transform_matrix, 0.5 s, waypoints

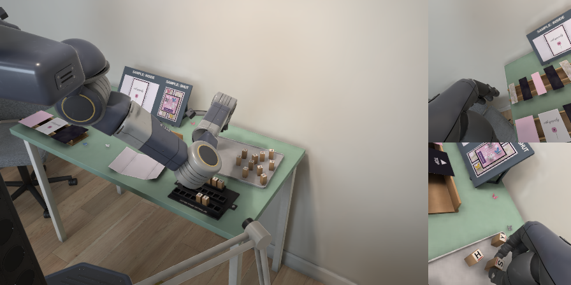R 550 -353 42, 0 -1 -100, 90 43 0, 3, tips 15 34 124, 16 60 125, 6 45 62, -10 43 56, -22 41 51. L 455 329 321, 0 0 -100, -100 0 0, 96, tips 15 12 123, 21 -106 124, 4 -106 125, -13 -107 122, -28 -104 102. Base. Camera -504 -684 801, 78 25 -57, 30 -95 0
right matrix: -0.428 0.904 -0.001 0.550 0.904 0.428 -0.006 -0.353 -0.005 -0.003 -1.000 0.042; gripper: 0.003; thumb: 0.015 0.034 0.124; index: 0.016 0.060 0.125; middle: 0.006 0.045 0.062; ring: -0.010 0.043 0.056; little: -0.022 0.041 0.051
left matrix: 0.000 -1.000 -0.002 0.455 -1.000 0.000 -0.001 0.329 0.001 0.002 -1.000 0.321; gripper: 0.096; thumb: 0.015 0.012 0.123; index: 0.021 -0.106 0.124; middle: 0.004 -0.106 0.125; ring: -0.013 -0.107 0.122; little: -0.028 -0.104 0.102
base: 0.000 0.000 0.000

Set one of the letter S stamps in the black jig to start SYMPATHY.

right matrix: -0.648 0.762 -0.001 0.472 0.762 0.648 0.001 -0.341 0.001 0.000 -1.000 0.084; gripper: 0.000; thumb: 0.016 0.045 0.121; index: 0.017 0.050 0.122; ring: -0.011 0.042 0.056; little: -0.021 0.042 0.052
left matrix: 0.000 -1.000 -0.001 0.455 -1.000 0.000 -0.001 0.329 0.001 0.001 -1.000 0.321
